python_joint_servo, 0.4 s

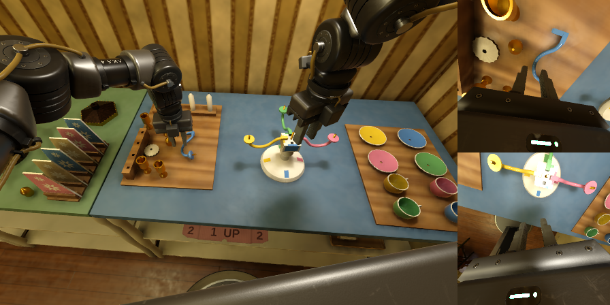R joints 132 33 -123 131 -61 21 -13, 412 -235 1011, 0 0 -100, 29 -96 0, 28. L joints 93 2 -116 65 -67 14 -28, 604 82 818, 0 0 -100, -5 -100 0, 26. Torso joints 691. Base. Camera 123 -12 1378, 59 -9 -80, -16 -99 0
right.servo_j([2.304, 0.572, -2.154, 2.294, -1.067, 0.359, -0.233])
right.gripper.move(0.028)
left.servo_j([1.621, 0.035, -2.029, 1.127, -1.174, 0.238, -0.491])
left.gripper.move(0.026)
torso.move(0.691)
base.move(0.000, 0.000, 0.000)

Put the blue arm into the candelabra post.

right.servo_j([2.304, 0.572, -2.153, 2.294, -1.067, 0.359, -0.232])
left.servo_j([1.559, 0.019, -2.054, 1.074, -1.132, 0.212, -0.514])
